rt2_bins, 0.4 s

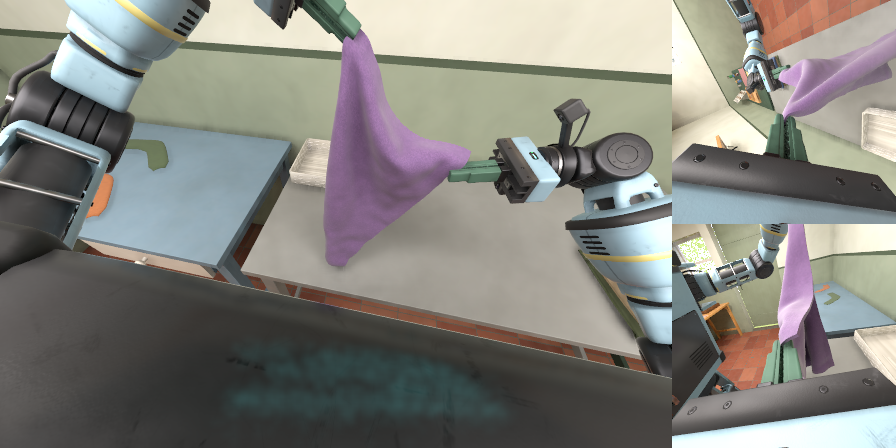R 442 -123 376, -12 98 -17, 99 12 1, 2. L 483 80 549, 2 -81 -59, 49 52 -70, 4. Base. Head 12 52. Camera 100 15 626, 60 13 -79, 21 -98 0

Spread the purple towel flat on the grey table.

0 156 113 151 89 104 110 254 134 133 125 137 93 141 255 128 128 128 128 128
